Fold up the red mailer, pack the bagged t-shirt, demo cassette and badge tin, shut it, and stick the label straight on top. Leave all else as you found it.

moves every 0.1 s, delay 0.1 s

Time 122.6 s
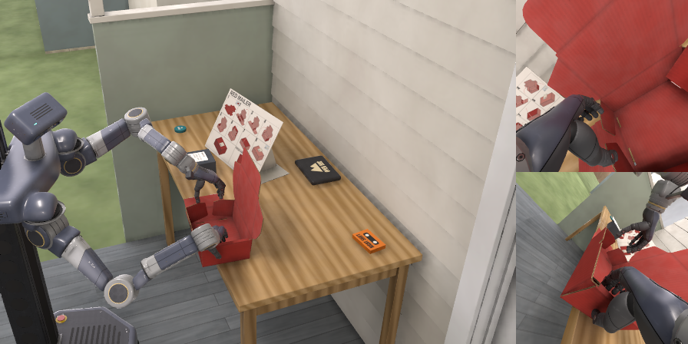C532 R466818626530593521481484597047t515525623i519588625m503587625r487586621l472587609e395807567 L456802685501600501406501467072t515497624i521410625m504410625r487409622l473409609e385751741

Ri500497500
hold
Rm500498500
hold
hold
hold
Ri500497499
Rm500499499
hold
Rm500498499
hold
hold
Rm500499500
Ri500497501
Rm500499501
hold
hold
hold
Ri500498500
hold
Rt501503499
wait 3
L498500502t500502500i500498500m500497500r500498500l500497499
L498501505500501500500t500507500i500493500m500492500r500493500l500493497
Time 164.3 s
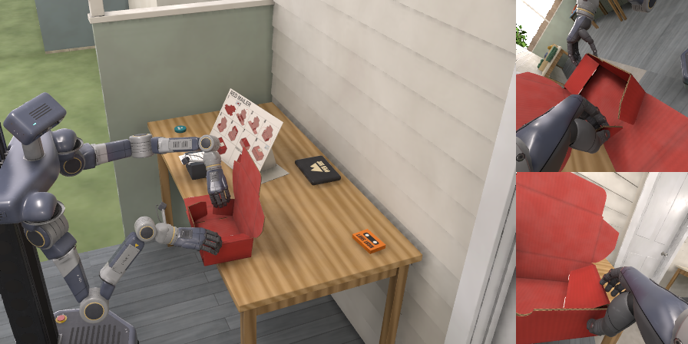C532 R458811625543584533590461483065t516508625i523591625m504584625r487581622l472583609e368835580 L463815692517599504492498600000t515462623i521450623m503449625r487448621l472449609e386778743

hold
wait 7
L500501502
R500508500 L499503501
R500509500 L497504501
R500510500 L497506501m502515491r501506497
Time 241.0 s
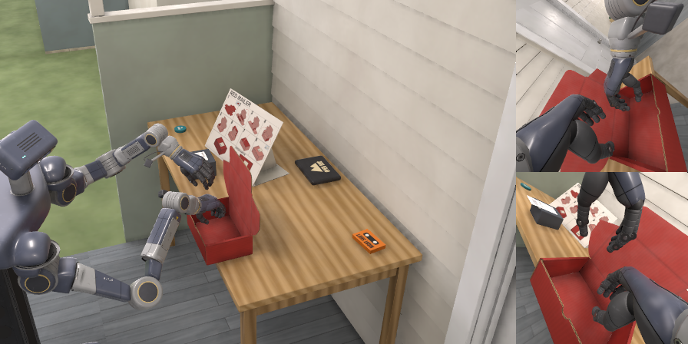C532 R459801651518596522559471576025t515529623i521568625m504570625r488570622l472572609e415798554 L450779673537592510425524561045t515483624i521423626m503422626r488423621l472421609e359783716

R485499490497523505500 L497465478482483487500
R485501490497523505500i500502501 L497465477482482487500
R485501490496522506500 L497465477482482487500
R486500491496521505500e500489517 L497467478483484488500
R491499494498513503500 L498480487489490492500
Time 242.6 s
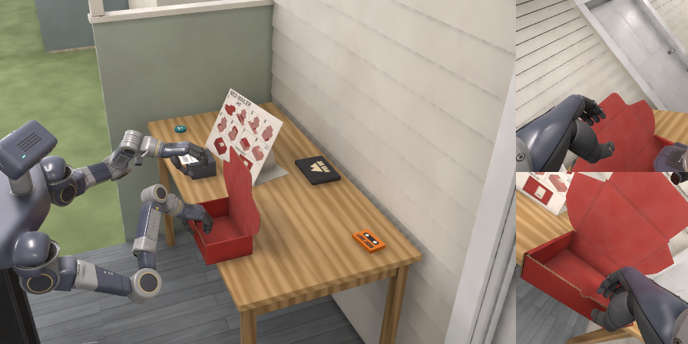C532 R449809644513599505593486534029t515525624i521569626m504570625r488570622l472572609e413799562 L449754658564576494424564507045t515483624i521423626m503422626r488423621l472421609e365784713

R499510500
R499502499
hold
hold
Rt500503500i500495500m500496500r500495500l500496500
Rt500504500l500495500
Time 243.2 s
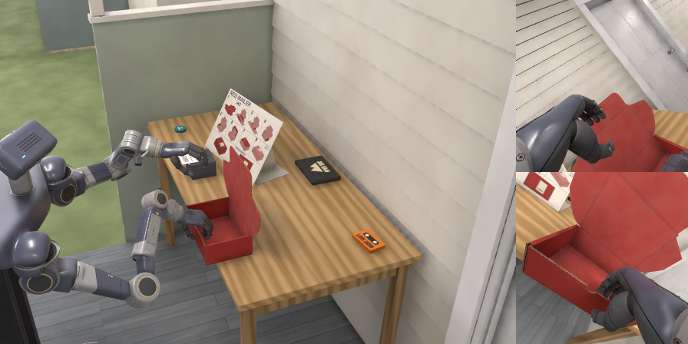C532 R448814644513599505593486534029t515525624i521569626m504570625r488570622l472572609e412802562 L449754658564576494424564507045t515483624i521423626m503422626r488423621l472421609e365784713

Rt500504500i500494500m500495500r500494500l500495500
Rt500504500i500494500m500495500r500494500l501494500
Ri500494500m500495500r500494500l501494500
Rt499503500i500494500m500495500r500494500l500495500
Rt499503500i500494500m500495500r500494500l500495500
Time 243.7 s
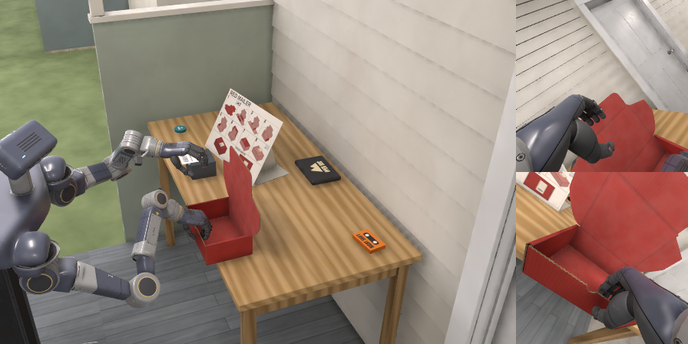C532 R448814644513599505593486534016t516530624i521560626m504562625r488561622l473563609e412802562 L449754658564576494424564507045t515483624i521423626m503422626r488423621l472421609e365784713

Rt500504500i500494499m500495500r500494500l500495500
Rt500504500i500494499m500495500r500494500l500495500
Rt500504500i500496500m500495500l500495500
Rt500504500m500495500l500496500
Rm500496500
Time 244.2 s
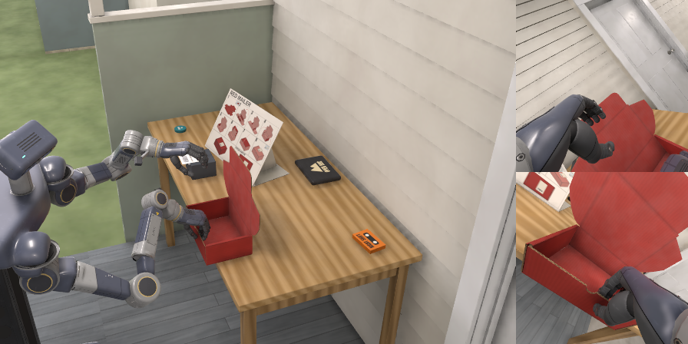C532 R448814644513599505593486534004t515535624i521552625m504555625r487552622l472556609e412802562 L449754658564576494424564507045t515483624i521423626m503422626r488423621l472421609e365784713

Rt501507498i500496498m500499499r500497499l500496500
Rt502515494i499491496m500498498
Rt502521491i499489495m500497497r501496498l501497499
Rr501496498
Rt502520492i499488495m500496498
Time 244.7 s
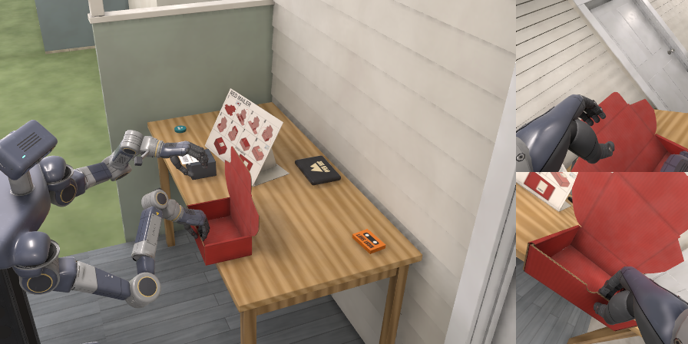C532 R448814644513599505593486535000t515537624i521551625m504552624r487551622l472551610e412802562 L449754658564576494424564507045t515483624i521423626m503422626r488423621l472421609e365784713

Ri499487495r500497499
hold
Rm501497499
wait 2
R501499498
R509499489500499500500
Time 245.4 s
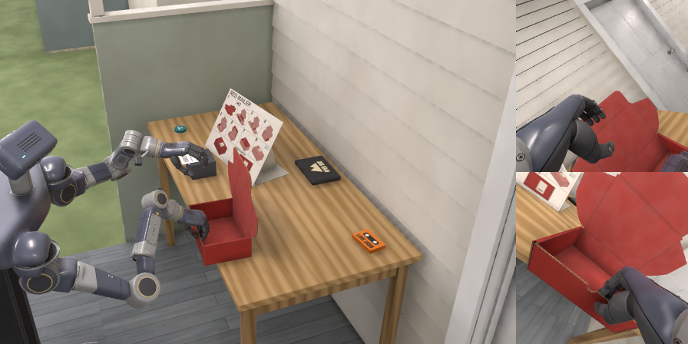C532 R448814644513599505593486535000t516538624i521551626m504551624r487550622l472550609e412802562 L449754658564576494424564507045t515483624i521423626m503422626r488423621l472421609e365784713

R518499480500498500500
R522499475500498500500e504501477
R523499475500497500500
R523499476500497500500
R522500476500498500500
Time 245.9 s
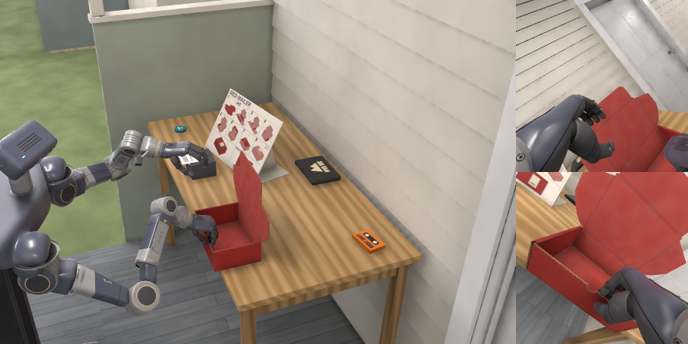C532 R458814634513599505591486538000t516538624i521551626m504551624r487550622l472550609e413803553 L450754657564576494424564507045t515483624i521423626m503422626r488423621l472421609e365784713

R522499475500498499500
R522499475500497499500
R523499476500497500500
R522499476500497500500
R522499476500498500500e501497484
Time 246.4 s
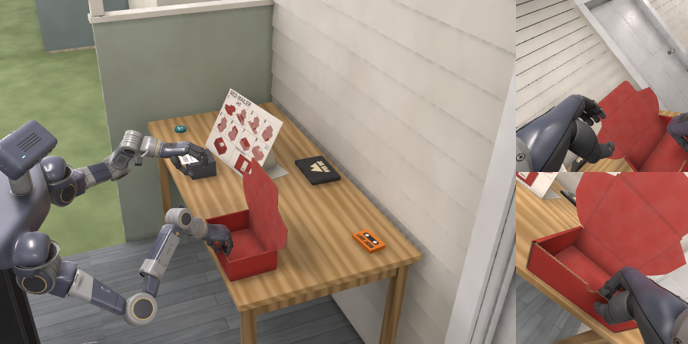C532 R471814621513599506589486543000t516538624i521551626m504551624r487550622l472550609e413804543 L449754658564576494424564507045t515483624i521423626m503422626r488423621l472421609e365784713

R522499476501498500500t500520492i498487494r501496498e501496485
R522499476500497499500
R522499476500497499500
R522499476500498500500
R521499477500498500500
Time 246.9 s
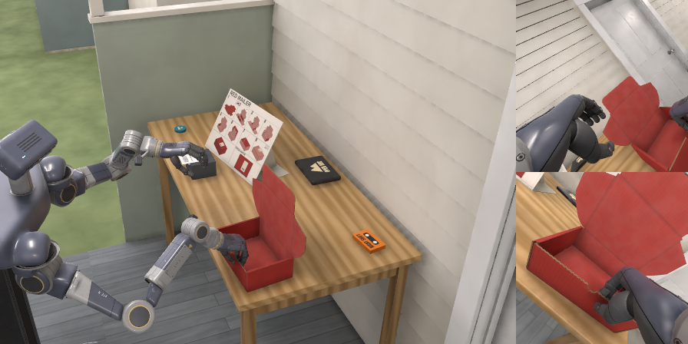C532 R482814610512599506587486548000t515538624i520551625m504551624r487550622l472550609e413803535 L449754657564576494424564507045t515483624i521423626m503422626r488423621l472421609e365784713

R512499486
R503499495
hold
R499499500
Rt501515495i500490496m500499500r501498499
Rt500505499i500497499r500499500
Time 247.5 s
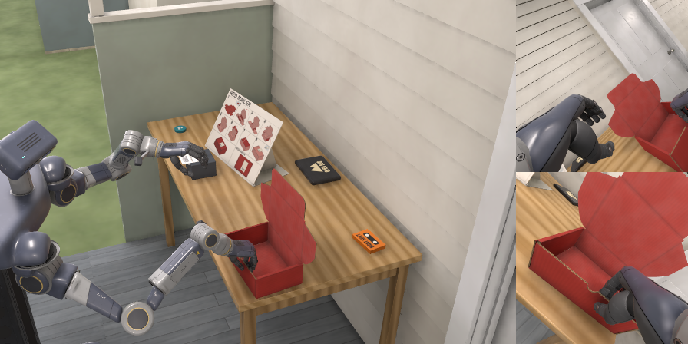C532 R489814602512599507586486550000t515538624i519551625m504551624r487549621l473550609e414801533 L449754657564576494424564507045t515483624i521423626m503422626r488423621l472421609e365784713

Rt500499500i500501500m500501500r500501500l500501500
Rt500498500i500502500m500502500r500502500l500503500
Rt500497500i500503500m500504500r500504500l500504500
Rt500496500i500504500m500505500r500505500l500505500
Rt500489500i500515500m500513500r500517501l499514500
Rt500484500i501518500m500515500r500520500l499520501
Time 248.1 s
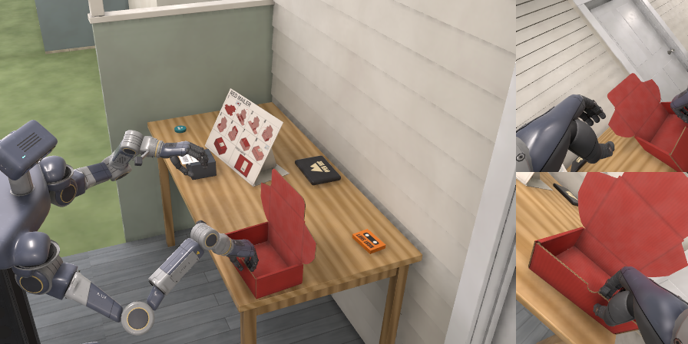C532 R489814602512599507586486550006t515534624i519555626m504555625r487553622l473554609e414801533 L449754657564576494424564507045t515483624i521423626m503422626r488423621l472421609e365784713

Rt500488500i501516500m500516501l500515501
Rr500509499l500511500
Ri501503500l501505499
hold
hold
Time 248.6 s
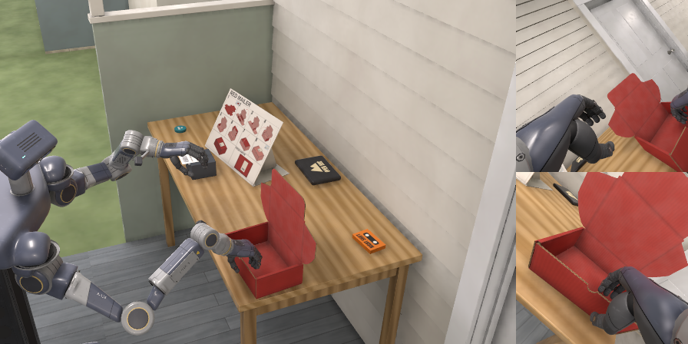C532 R489814602512599507586486550039t515520624i520574626m504574625r487574621l472575609e414801533 L449754657564576494424564507045t515483624i521423626m503422626r488423621l472421609e365784713

Rl500501500
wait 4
R499498499
R499491499
R499484500
R499481500
R499481500
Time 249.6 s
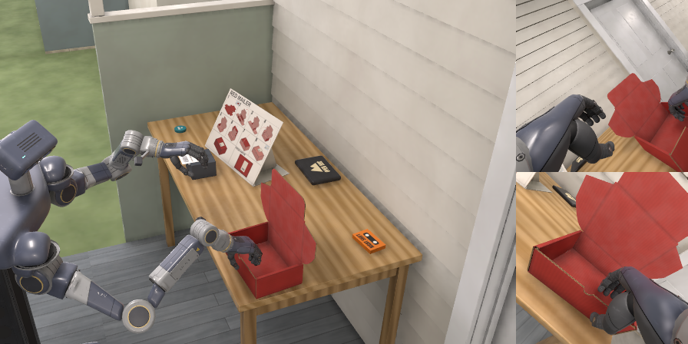C532 R489809602512599507586486550040t515519624i521574626m504574626r487575621l472577609e415800533 L449754657564576494424564507045t515483624i521423626m503422626r488423621l472421609e365784713

R499481500
R499482499
R499488499
hold
hold
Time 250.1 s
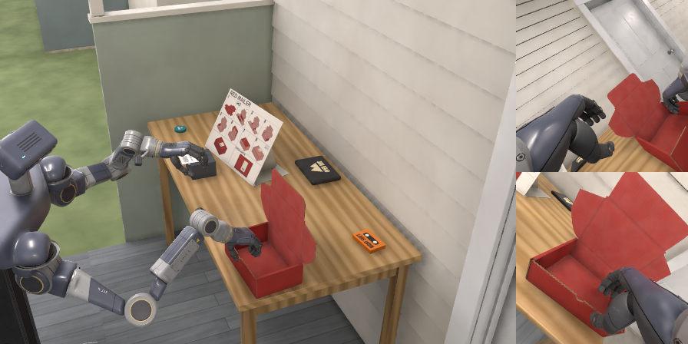C532 R489801602512599507586486550040t515519624i521574626m504574626r487575621l472577609e417795535 L449754657564576494424564507045t515483624i521423626m503422626r488423621l472421609e365784713

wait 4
R499500500
hold
hold
hold
R489481487503501494500e496503484
R478463476506502489500e492506471
R473457471507502487500
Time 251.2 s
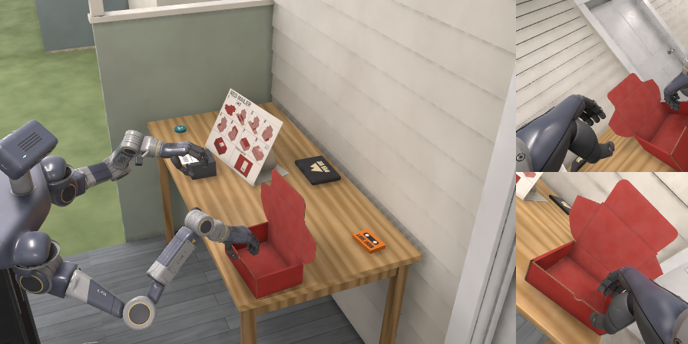C532 R487796599518598510585479548040t515519624i521574626m504574626r487575621l472577609e416795532 L450754658564576494424564507045t515483624i521423626m503422626r488423621l472421609e365784713

R474458472507502487500
R475458472507503488500
R475459473507503488500
R475459473506502488500
R474458472506502488500
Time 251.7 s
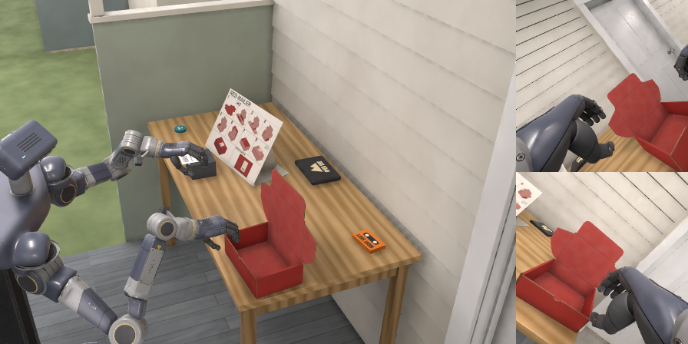C532 R474773585542588521579453540040t515519624i521574626m504574626r487575621l472577609e410799519 L450754657564576494424564507045t515483624i521423626m503422626r488423621l472421609e365784713

R474458472507503487500e492498482
R476462475506502488500
R485476485504501493500
hold
R500499500
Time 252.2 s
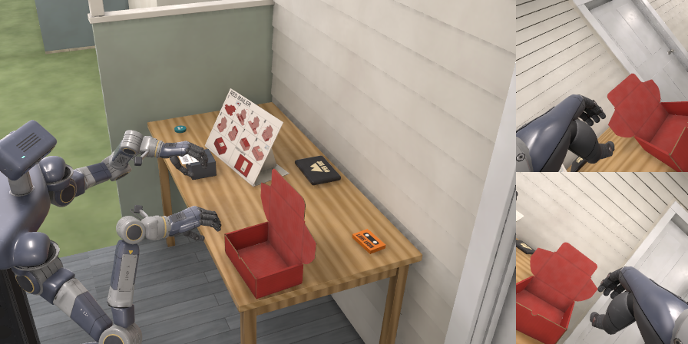C532 R463755573559576527569435531040t515519624i521574626m504574626r487575621l472577609e407799511 L449754657564576494424565508045t515483624i521423626m503422626r488423621l472421609e365784713

hold
hold
R498496499 L498496499e499495501
R499491500e500491500 L498491499e499490501
R499485500e500486500 L499485500e500486500
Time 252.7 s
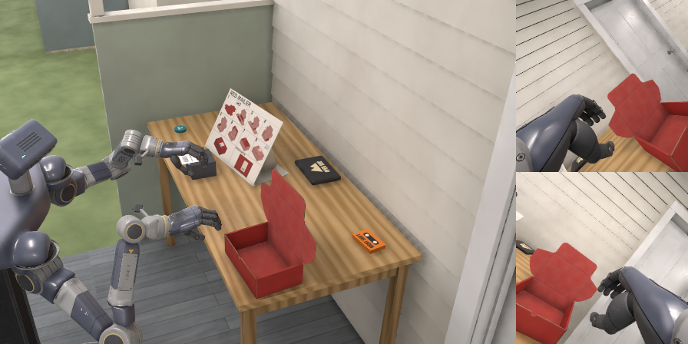C532 R464754573559576527570436532040t515519624i521574626m504574626r487575621l472577609e407798511 L449753657564576494424564507045t515483624i521423626m503422626r488423621l472421609e365783713

R499481500e500481500 L499480500e501481500
R499476500e502477501 L499475499e502477500
R499474499e502476501 L499475499e502477500
R498476499e501477501 L499476500e501478500
R499479500e500479500 L499478500e500480500
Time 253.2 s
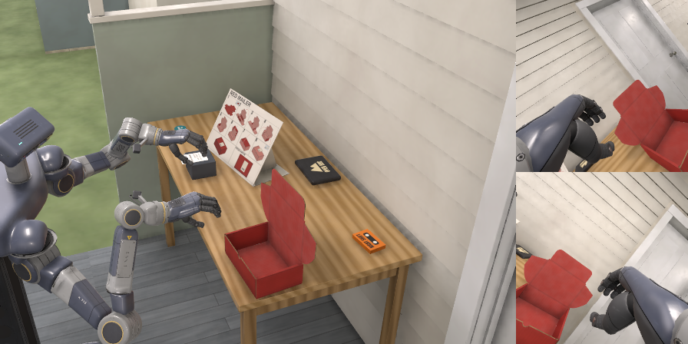C532 R464743573559576527570436532040t515519624i521574626m504574626r487575621l472577609e407787511 L450742657564576494424565508045t515483624i521423626m503422626r488423621l472421609e365772713

R499479500e500480500 L498479500e500481500
R499479499e500480501 L498479500e500481500
R499479500e500480501 L499479500e500480500
R499479500e500480500 L499479500e500480500
R498481500e500481500 L499481500e500482500
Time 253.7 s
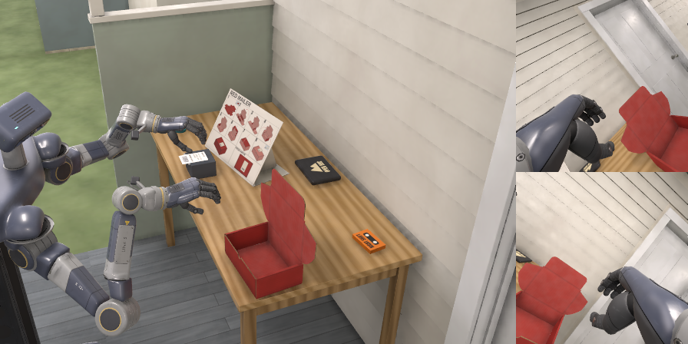C532 R464730574558577527570436532040t515519624i521574626m504574626r487575621l472577609e408775511 L449729657564576494424564508045t515483624i521423626m503422626r488423621l472421609e365760713

R498482499e499483500 L499482500e500483499
R499480499e500481501 L499480500e501481499
R499480500e500481501 L499480499e501481499
R499480500e500480501 L499479499e501480500
R499479500e500480500 L498479499e500480500
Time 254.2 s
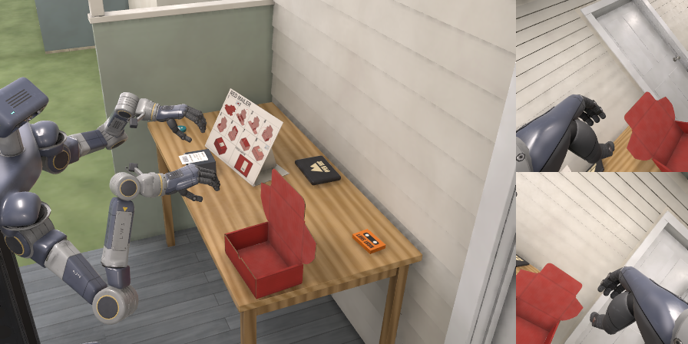C532 R464720573558577527570436532040t515519624i521574626m504574626r487575621l472577609e407764511 L450720657564576494424564507045t515483624i521423626m503422626r488423621l472421609e365749713

R499479500e500480500 L498480500e500481500
R498482500e499483501 L499483500e499483500
R498487499e497488500 L499487500e498487500
R499494499e497494500 L499493500
hold
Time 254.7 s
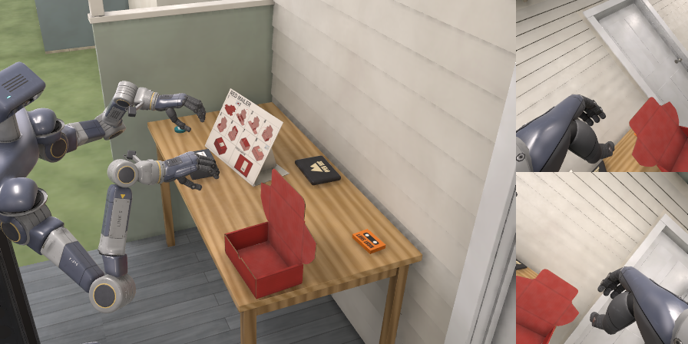C532 R464710573559577527570436532040t515519624i521574626m504574626r487575621l472577609e407755510 L449710657564576494424564507045t515483624i521423626m503422626r488423621l472421609e365739713

R499499500 L499499499
hold
hold
hold
B501501501
B505505503
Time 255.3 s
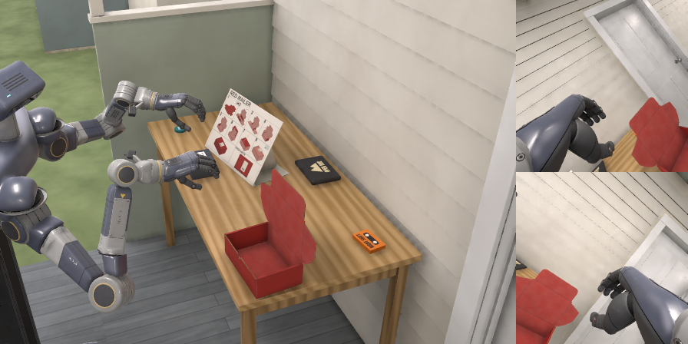C532 R464710573558576527570436532040t515519624i521574626m504574626r487575621l472577609e407754510 L449710657564576494424564507045t515483624i521423626m503422626r488423621l472421609e365739713

B510511506
B515516508
B519521511
B523526514
B527531517
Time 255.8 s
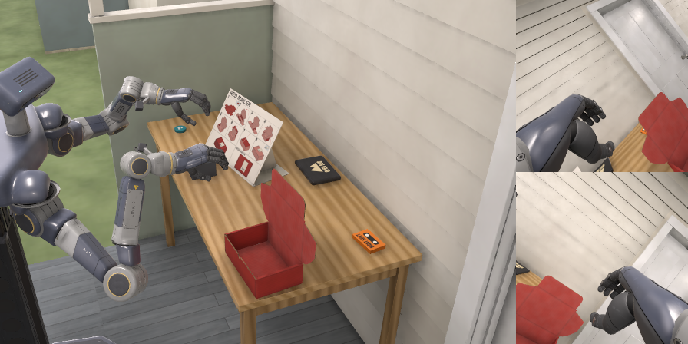C532 R471710587558577529569436534040t515519624i521574626m504574626r487575621l472577609e414754521 L454710670564577496424564505045t515483624i521423626m503422626r488423621l472421609e367739722

B531535519
B534538521
B537542523
B540545525
B542548526
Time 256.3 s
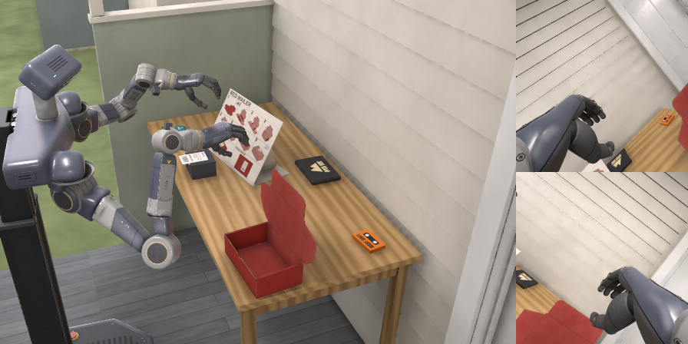C532 R483710619555576533566436538040t515519624i521574626m504574626r487575621l472577609e433754551 L460710701564576501424564500045t515483624i521423626m503422626r488423621l472421609e370739748

B544550527
B546552528
B546552528
B546553528
B546553529
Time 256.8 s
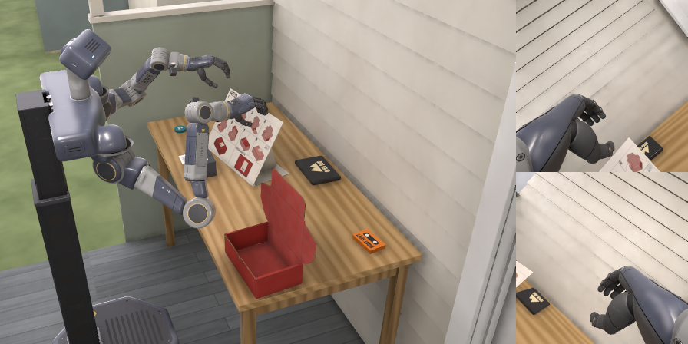C532 R500710674551577539561436546040t515519624i521574626m504574626r487575621l472577609e455754595 L468710753564577508424564491045t515483624i521423626m503422626r488423621l472421609e372739785

B546552528
B545551527
B543549527
B541547526
B539544524
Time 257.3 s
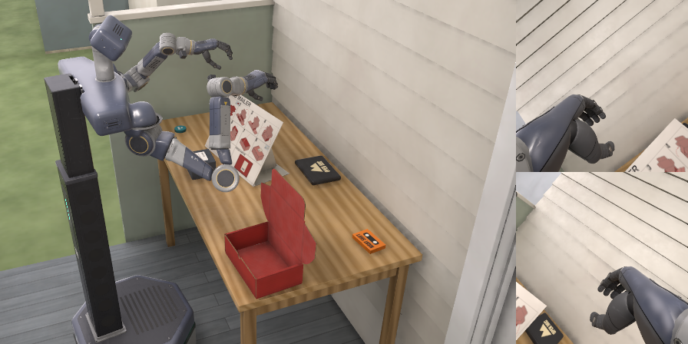C532 R508710721547577544556436552040t515519624i521574626m504574626r487575621l472577609e473754643 L468710796563576514425564483045t515483624i521423626m503422626r488423621l472421609e370739823

B536541522
B533537520
B530533518
B526529516
B522524513
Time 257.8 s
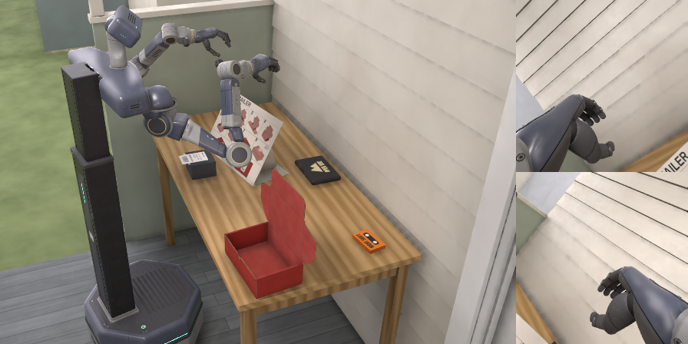C532 R512710762543577547552436556040t515519624i521574626m504574626r487575621l472577609e484754681 L466710834562576519427564477045t515483624i521423626m503422626r488423621l472421609e366739852

B517519510
B513514508
B508509505
hold
hold
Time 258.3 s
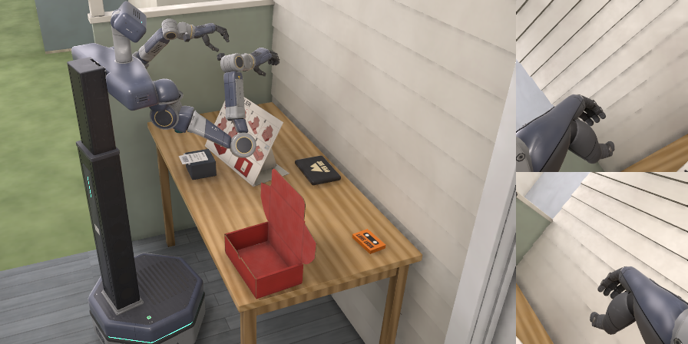C532 R512710780542577549550436558040t515519624i521574626m504574626r487575621l472577609e487754698 L464710850561576521428564475045t515483624i521423626m503422626r488423621l472421609e363739864

hold
hold
hold
hold
hold
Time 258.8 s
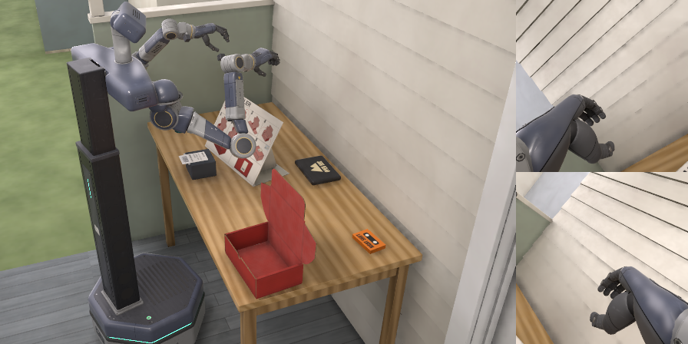C532 R512710780542577549550436558040t515519624i521574626m504574626r487575621l472577609e487754698 L464710850561576522428564475045t515483624i521423626m503422626r488423621l472421609e363739864

hold
hold
Rt500499501i500503500
Rt500488501i500516499m500508500r500503500
Rt500468497i500532494m500522498r500516500l499509499
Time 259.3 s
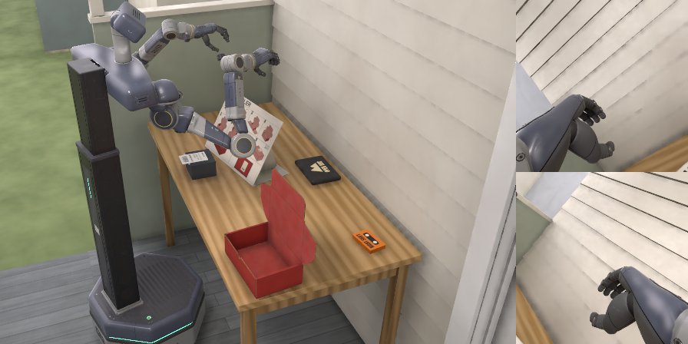C532 R512710780542576549550436558042t515518625i521576626m504575626r487575621l472577609e487754698 L464710849561576522428564475045t515483624i521423626m503422626r488423621l472421609e363739864

Rt500455488i500541488m500539492r500537494l499520496
Rt499459483i500535486m500544485r500546486l497535487
Rt500475484i500524486m500530487r501533487l498534481
Ri500512492m500516491l500523483
Rm500507495r500509494l501511489
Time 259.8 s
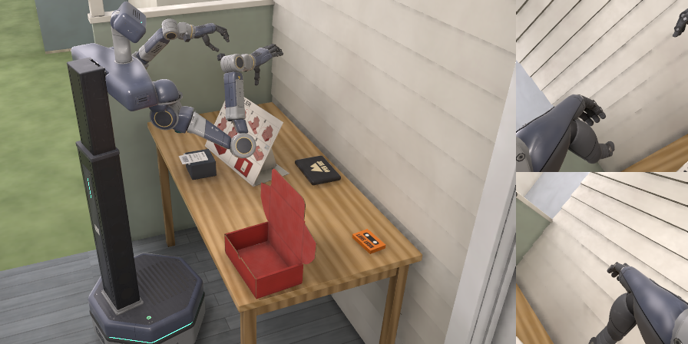C532 R512710780542577549550436558096t514466609i521626609m504625612r488624609l469616593e487754698 L464710850561576522428564475045t515483624i521423626m503422626r488423621l472421609e363739864

Ri500502499l500506494
R507506498498503504500l499504495
R523519494494509511500r500501499
R534530489491513515500
R535537484491512515500
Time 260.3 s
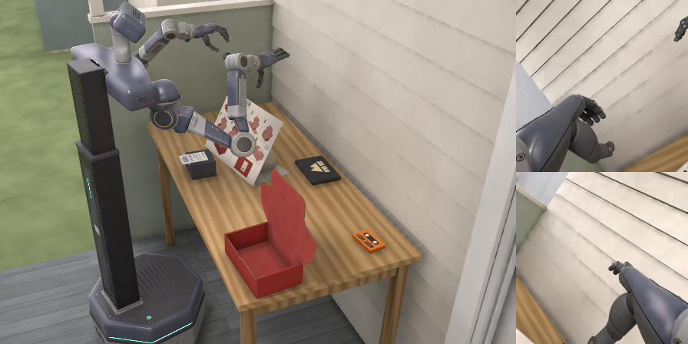C532 R519716778537584541562445557096t515464606i521630607m504630608r488631605l469625583e487753699 L464710850561576522428565475045t515483624i521423626m503422626r488423621l472421609e363739864

R532540480492511513500
R529542479493510511500
R526543480494508510500e492513489
R525544481495507508500e491514489
R525546483495507507500e490515493
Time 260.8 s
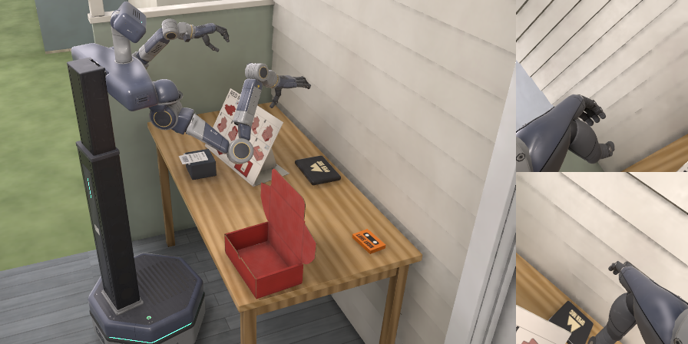C532 R535740767521595523582470549096t515464606i521630607m504630608r488631605l469625583e485758695 L464710849561576522428564475045t515483624i521423626m503422626r488423621l472421609e363739864

R524547486496507507500e490515496
R524547488496506507500
R524548491496505506500
R524549494497505505500
R523549497497505505500
